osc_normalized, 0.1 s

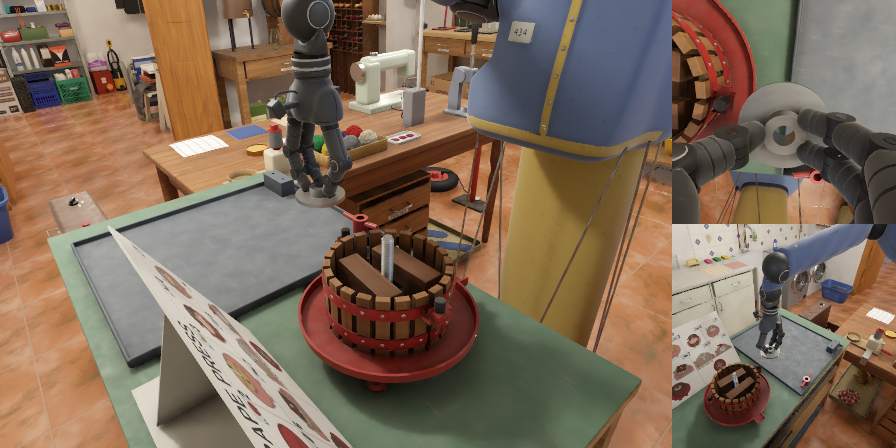R 728 -32 209, 0 0 -100, 6 -100 0, 26, tips 0 -27 176, 15 20 177, -15 22 178. Base. Camera 1109 562 520, -50 -72 -49, -81 59 -4

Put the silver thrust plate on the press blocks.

[0.008, 0.171, 0.033, -0.002, 0.002, 0.013, 0.85, 0.000, 0.000, 0.000, 0.000, 0.000, 0.000, 0.000, 0.000, 0.000, 0.000, 0.000, 0.000]
